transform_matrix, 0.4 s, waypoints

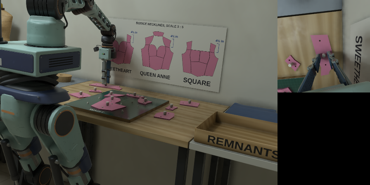R 692 181 38, 0 0 -100, 99 17 0, 29. Base. Camera -860 -854 417, 86 45 -23, 48 -87 7
matrix: -0.170 0.985 0.000 0.692 0.985 0.170 -0.005 0.181 -0.005 -0.001 -1.000 0.038; gripper: 0.029
base: 0.000 0.000 0.000

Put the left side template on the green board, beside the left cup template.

matrix: -0.171 0.985 0.001 0.692 0.985 0.171 -0.004 0.181 -0.005 0.000 -1.000 0.034
